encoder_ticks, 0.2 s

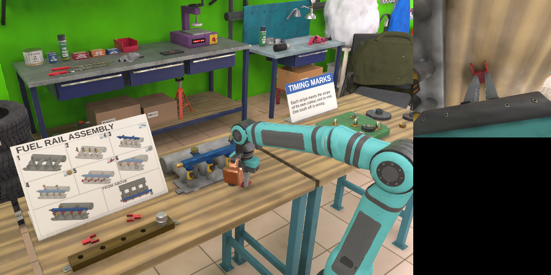R joints -3 -17 121 0 76 -107, 474 22 15, 0 0 -100, -94 -34 0, 13. Base. Camera -399 882 816, 71 -55 -44, -62 -78 -2
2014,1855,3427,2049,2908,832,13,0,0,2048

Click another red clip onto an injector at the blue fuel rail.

2001,1854,3403,2049,2933,794,0,0,0,2048
